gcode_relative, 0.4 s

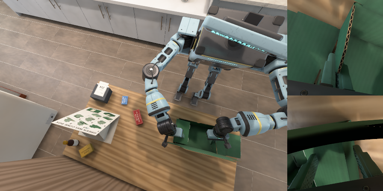R 641 -117 879, 1 45 -89, 10 -89 -45, 64. L 607 114 825, 40 12 -91, 26 -96 -1, 2. Base. Camera 742 -244 1771, -31 -18 -94, -33 94 -7

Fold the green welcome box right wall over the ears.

T1 G91 G1 X-0.5 Y6.8 Z6.1 A3.3 B0.5 C0.3 S52.4
T2 G91 G1 X0.0 Y0.0 Z0.0 A0.0 B0.0 C0.0 S0.0
